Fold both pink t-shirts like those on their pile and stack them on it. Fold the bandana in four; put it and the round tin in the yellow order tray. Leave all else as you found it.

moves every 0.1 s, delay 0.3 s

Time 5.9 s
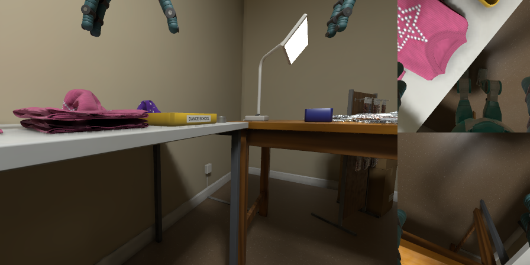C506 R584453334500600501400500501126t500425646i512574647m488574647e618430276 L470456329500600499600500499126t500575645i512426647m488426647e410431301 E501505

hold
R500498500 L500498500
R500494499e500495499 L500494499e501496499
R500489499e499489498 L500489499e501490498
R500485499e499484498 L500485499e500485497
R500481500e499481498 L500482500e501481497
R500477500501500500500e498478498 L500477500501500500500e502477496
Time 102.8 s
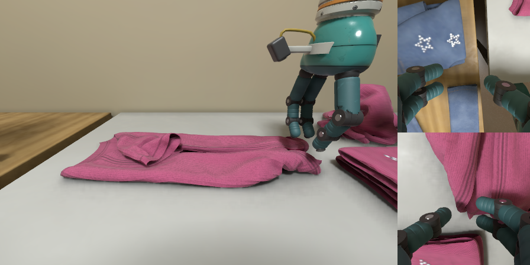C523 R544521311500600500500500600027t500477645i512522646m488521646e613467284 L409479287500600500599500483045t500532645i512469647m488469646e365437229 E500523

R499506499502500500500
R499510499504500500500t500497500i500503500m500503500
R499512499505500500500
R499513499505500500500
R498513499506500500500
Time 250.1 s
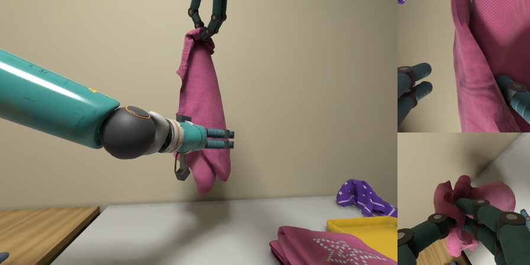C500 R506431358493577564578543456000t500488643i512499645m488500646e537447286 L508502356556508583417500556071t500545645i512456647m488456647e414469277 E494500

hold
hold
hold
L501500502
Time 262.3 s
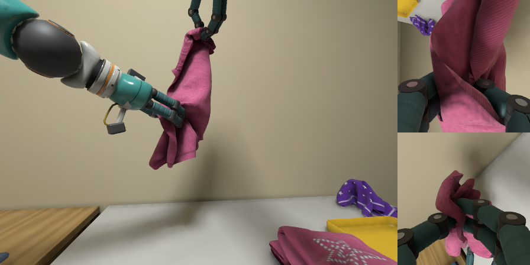C500 R506431358493577564578543456000t500488643i512499645m488500646e537447286 L487491346566535566429499571000t500510646i512495647m488495647e398441260 E494500

L521513504504497495500e511524515
L521512506505497495500e514523515
L521511506505497495500e514524514
L519510506504498496500
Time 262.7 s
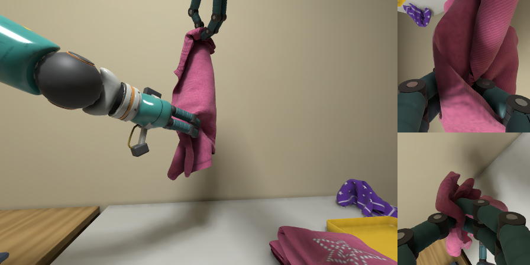C500 R506431358493577564578543456000t500488643i512499645m488500646e537447286 L496497347565526572426499567000t500510646i512495647m488495647e400452266 E494500

L516507506503498497500
L512505505503498498500
L509503504502499498500
L504502502
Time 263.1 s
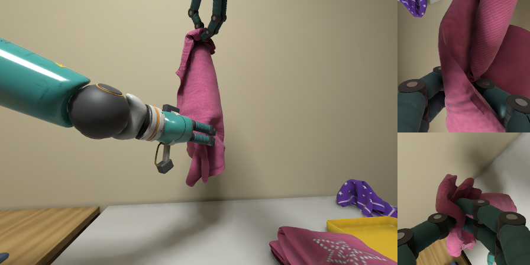C500 R506432358493577564578543456000t500488643i512499645m488500646e537447286 L505501350564517575424500565000t500510646i512495647m488495647e407462272 E494500

L501501500
hold
hold
hold
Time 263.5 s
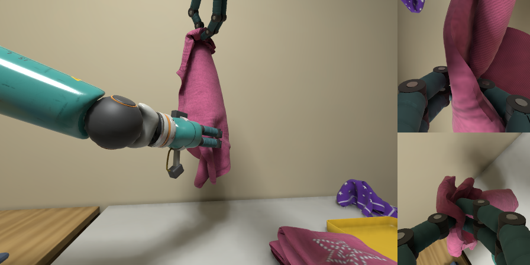C500 R506431358493577564578543456000t500488643i512499645m488500646e537447286 L508502351563514576423500564000t500510646i512495647m488495647e410467275 E494500

Lt500469481i500524487m500524487
Lt500480488i500514492m500514492
Lt500499496i500496497m500496497
Lt500512499i500484499m500484499
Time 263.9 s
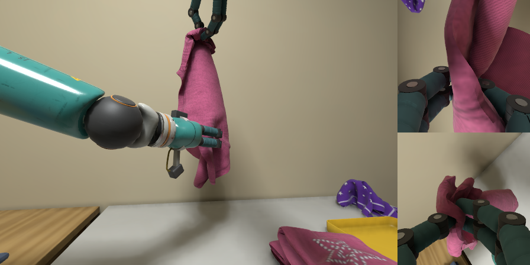C500 R506431358493577564578543456000t500488643i512499645m488500646e537447286 L508502351563514576423500564000t500510646i512495647m488495647e410467275 E494500

Lt500514500i500483500m500483500
Lt500514501i500484501m500484501
Lt500506501i500494501m500494501
Lt500501500
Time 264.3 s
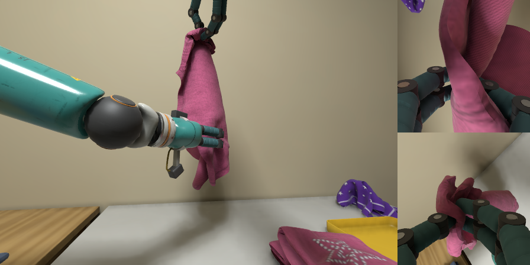C500 R506431358493577564578543456000t500488643i512499645m488500646e537447286 L508502351563514576423500564011t500515644i512487646m488487646e410467275 E494500

Li500501500m500501500
hold
Lt500499500i500501500m500501500
hold
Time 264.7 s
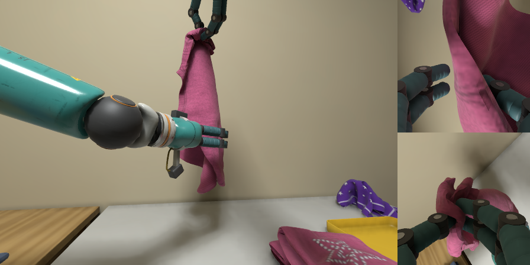C500 R506431358493577564578543456000t500488643i512499645m488500646e537447286 L508502351563514576423500564030t500524645i512477647m488477647e410467275 E494500

hold
hold
hold
hold
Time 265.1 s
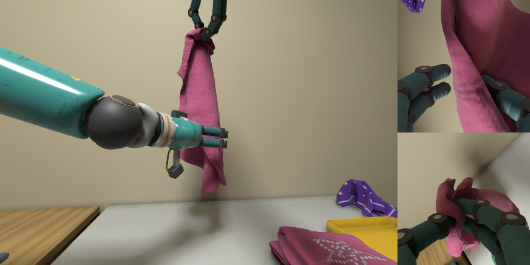C500 R506431358493577564578543456000t500488643i512499645m488500646e537447286 L508502351563514576423500564028t500523645i512478647m488478647e410467275 E494500

hold
hold
hold
hold
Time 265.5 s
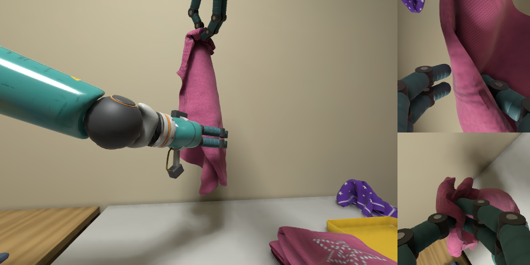C500 R506431358493577564578543456000t500488643i512499645m488500646e537447286 L508502351563514576423500564028t500523645i512478647m488478647e410467275 E494500

hold
hold
hold
hold
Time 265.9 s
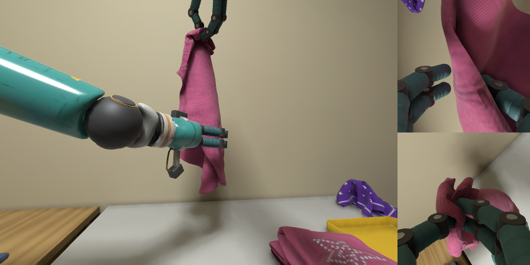C500 R506431358493577564578543456000t500488643i512499645m488500646e537447286 L508502351563514576423500564028t500523645i512478647m488478647e410467275 E494500

hold
L500500499
L499500497
L498499495
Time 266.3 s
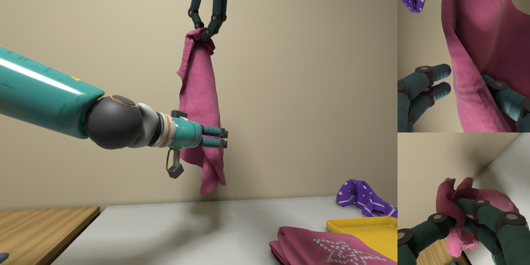C500 R506431358493577564578543456000t500488643i512499645m488500646e537447286 L508502351563514576423500564028t500523645i512478647m488478647e410467275 E494500

L498499493
L499499493
L498500494
L498500494
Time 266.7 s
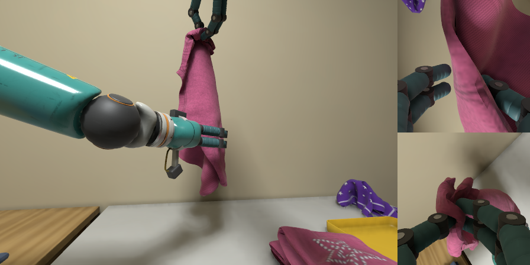C500 R506431358493577564578543456000t500488643i512499645m488500646e537447286 L507502350563514576423500564028t500523645i512478647m488478647e409466274 E494500

L499500496
L500499498
hold
hold
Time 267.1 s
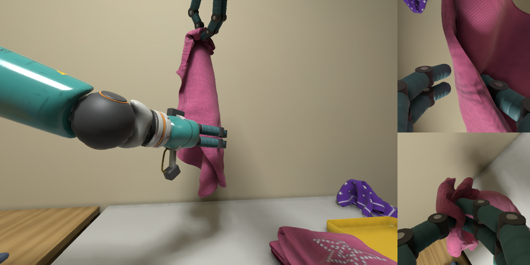C500 R506431358493577564578543456000t500488643i512499645m488500646e537447286 L507502347563514576423500564028t500523645i512478647m488478647e407466273 E494500

hold
hold
hold
hold
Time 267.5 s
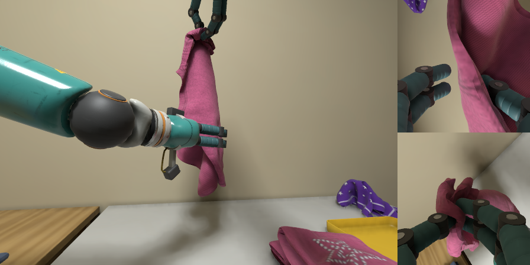C500 R506431358493577564578543456000t500488643i512499645m488500646e537447286 L507502347563514576423500564028t500523645i512478647m488478647e407466273 E494500

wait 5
L502500498
L503500496
L505500494
L507500493
